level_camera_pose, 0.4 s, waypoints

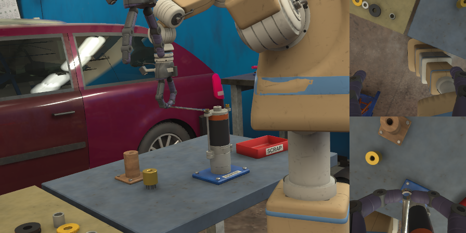R -40 242 1367, 0 100 0, 41 0 91, 10, tips 0 -15 130, 0 12 130. L -67 44 928, 0 100 0, 43 0 90, 126, tips 0 75 146, 0 -74 147. Base. Camera 470, -1 19 98, 100 7 0
R490560592500600500541500591010t500500500i500500500 L483511482500600500543500590126t500500500i500500500 B500500500

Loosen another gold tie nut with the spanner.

R490560592500600500539500592000t500517488i500473479
